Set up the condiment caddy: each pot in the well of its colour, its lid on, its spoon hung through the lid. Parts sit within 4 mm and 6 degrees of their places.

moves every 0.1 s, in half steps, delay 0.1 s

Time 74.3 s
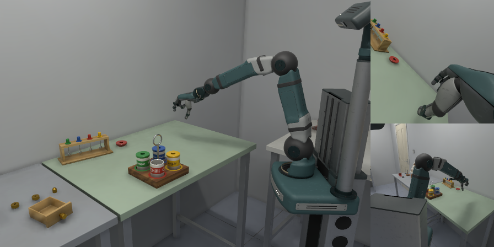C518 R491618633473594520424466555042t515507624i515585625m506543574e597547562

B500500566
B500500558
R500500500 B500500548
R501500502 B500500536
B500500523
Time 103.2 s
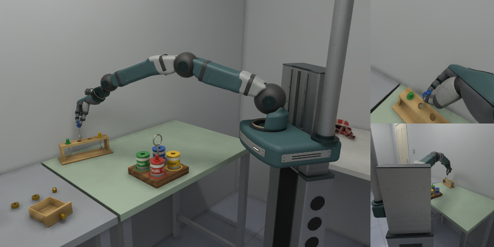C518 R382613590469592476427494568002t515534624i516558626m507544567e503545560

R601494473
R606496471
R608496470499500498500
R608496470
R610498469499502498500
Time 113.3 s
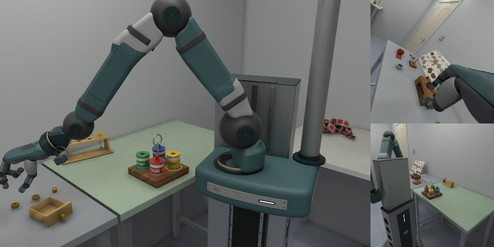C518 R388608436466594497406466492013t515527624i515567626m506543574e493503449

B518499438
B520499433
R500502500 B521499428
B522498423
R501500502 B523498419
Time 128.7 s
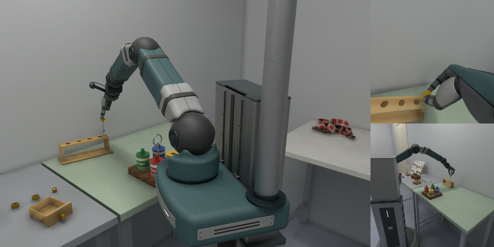C518 R407610602464593497494501600003t515533624i516557626m507544566e471528503

R595486458500510500500
R597488457499512498500
R599490456497512499500
R597490455497512499500
R597490455499512498500
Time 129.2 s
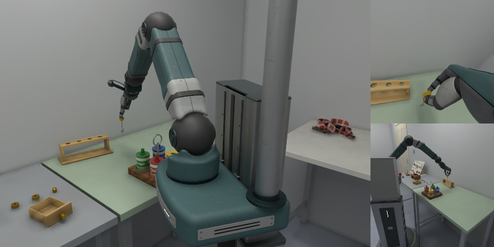C518 R432606590464593501504500600003t515533624i516557626m507544566e483511492

R598490454499512498500
R598492453499514498500
R595492449500514500500
R593494446498516501500
R591496444497516499500
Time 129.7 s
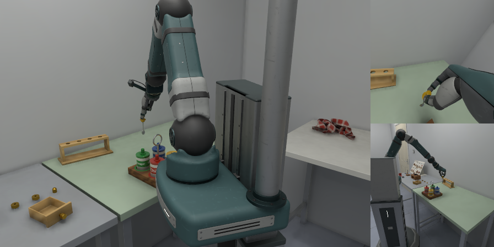C518 R458603577464593506516500599003t515533624i516557626m507544566e494500479

R590500443499514498500
R586504438499514498500
R578512434497514499500
R569520437497514499500
R551528448500510500500
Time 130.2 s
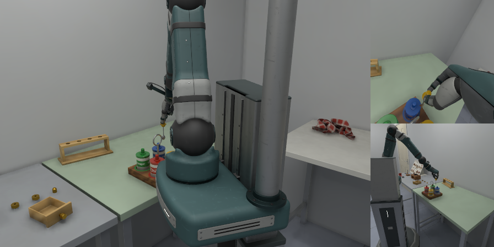C518 R480604560465593510530501595003t515533624i516557626m507544566e502494465

R534530458500506500500
R520528472499504498500
R512520485t501505499m500501500
R504512494
hold
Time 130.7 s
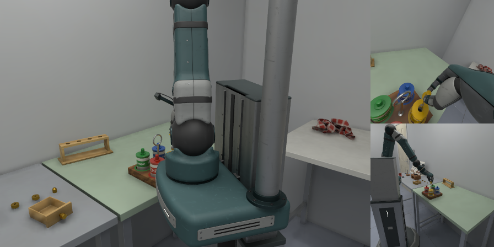C518 R489611550466593512535500594003t515533624i516557626m507544566e504493462

hold
hold
R501506502500502500500
R501512502503502501500
R500522500
R500530500
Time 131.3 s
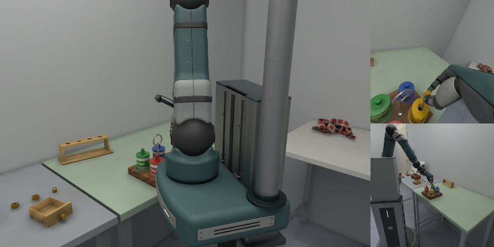C518 R489613550466593513536500593003t515533624i516557626m507544566e504493464

R500542500
R500552500
R500552500
R500546500
R500536500
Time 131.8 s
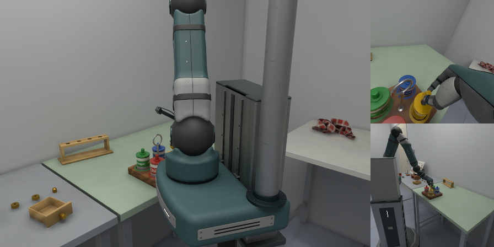C518 R489624550466593513536500593003t515533624i516557626m507544566e503498476

R500526500
R500514500
hold
hold
hold
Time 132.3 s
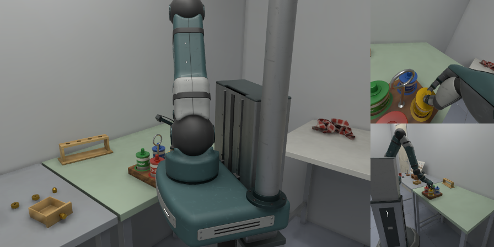C518 R489631550466593513536500593003t515533624i516557626m507544566e502501483

R500498500t501503499i500497499
Rt500501500i500499500
R500496500t500498500i500502500
R500492500t500496500i500504500
R500482500t500493500i500509499m500500502
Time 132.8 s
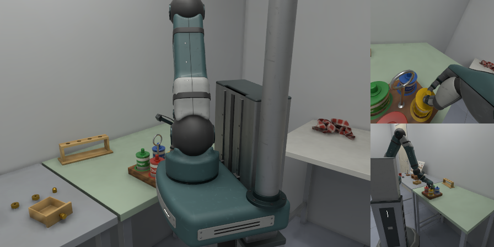C518 R489630550466593513536500593006t515531624i516559626m507545566e502501482

R502470499t500496500i499506500m500499503
R505456502503496497500t500487500i499514500m500499505
R510448505508492493500t500482500i500519500m500499505
R518442509514490486500t500485500i500516500
R524440513517488483500m500500502
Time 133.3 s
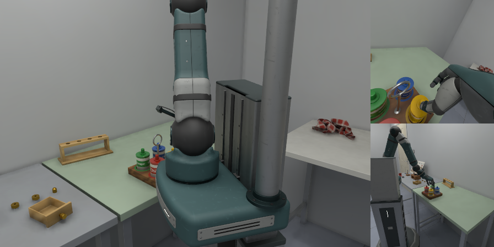C518 R491619551469594516533494594032t515514624i515579626m507543572e503496473

R524442513517488481500
R522446513515488482500
R519450512512492485500m500500501
R519456510509496488500
R513468508
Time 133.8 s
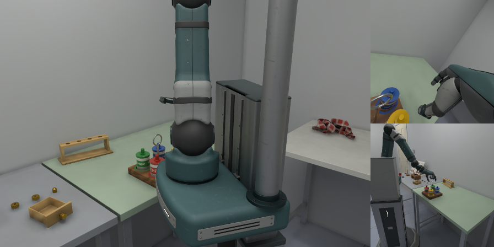C518 R497604555482595527521477595040t515509624i515584626m507543574e505492460

R508480506
R505490502
R503496501
hold
hold
